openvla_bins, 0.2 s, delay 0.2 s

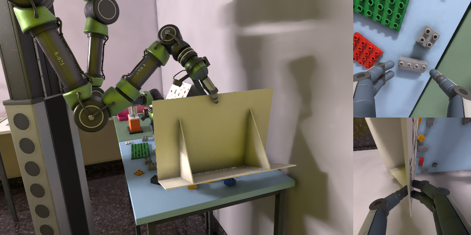R 121 -62 804, 52 77 37, -31 -23 92, 0, tips 0 -11 144, 12 6 146, -12 3 144. L -117 94 1436, 14 95 27, -48 -18 86, 73, tips 0 45 145, 12 -44 147, -12 -45 146. Base. Camera 492, -6 -96 -26

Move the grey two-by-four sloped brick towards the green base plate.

128 128 128 128 128 128 0 128 128 128 128 128 128 128 128 128 128 128 128 128 128 128 146 128 128 128 128 128 128 128 128 128 128 128 128
